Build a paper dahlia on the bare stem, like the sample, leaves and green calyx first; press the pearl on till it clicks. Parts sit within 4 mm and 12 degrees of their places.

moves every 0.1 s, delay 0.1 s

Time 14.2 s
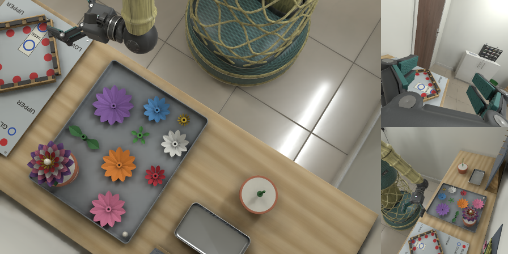C577 R415790395409516538539498592112e476676431

hold
B500500504
B500500516
B500500532
R502500498 B500500547
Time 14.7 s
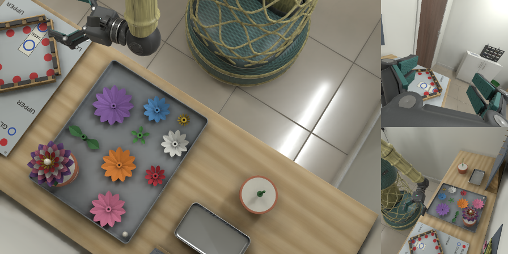C577 R420790388407516534534498594112e479676427

B500500558
R502500499 B500500566
R501499499 B500500571
B500500572
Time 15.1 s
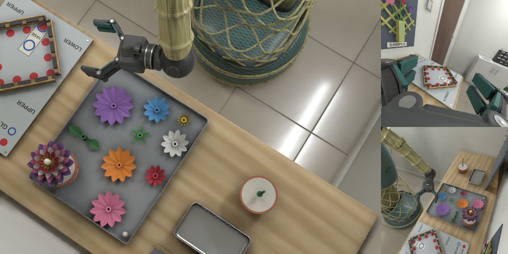C577 R442790362403516516516498599112e492676412

B500500567
R500500501 B500500560
B500500549
R499500501 B500500535
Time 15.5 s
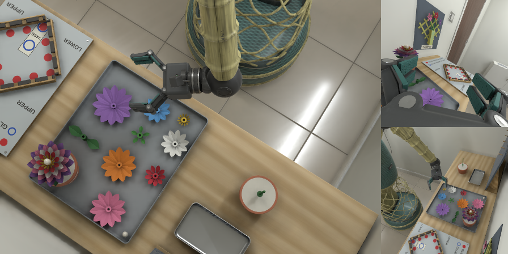C577 R468790342401516498498498600112e508676400

B500500519
R498500501
R497500502
R499500501
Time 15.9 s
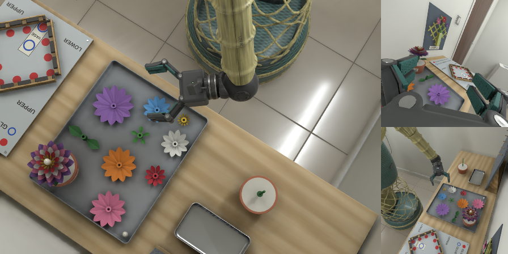C577 R472790339401516495495498600112e511676398

hold
hold
hold
R496502499501498499460e489500500
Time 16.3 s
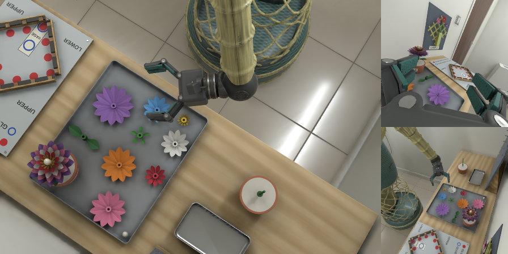C577 R472790339401516495495498600112e511676398

R492504497502495497460e478499501
R486508495503492495460e473497503
R481511494503489494460e473495505
R479513493504487493460e471495508
